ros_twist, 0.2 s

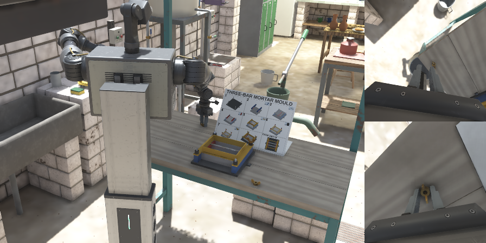R 647 -296 875, 0 0 -100, -74 -68 0, 26. L 399 199 1074, 0 0 -100, 31 -95 0, 20. Base. Camera -1524 -359 1933, 90 8 -43, 10 -100 1

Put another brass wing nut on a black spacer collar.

right_twist: {linear: {x: 0.000, y: 0.000, z: 0.000}, angular: {x: 0.00, y: 0.00, z: 0.00}}
right_gripper: {position: 0.000}
left_twist: {linear: {x: 0.000, y: 0.000, z: 0.000}, angular: {x: 0.00, y: 0.00, z: 0.00}}
left_gripper: {position: 0.020}
cmd_vel: {linear: {x: 0.000, y: 0.000}, angular: {z: 0.00}}
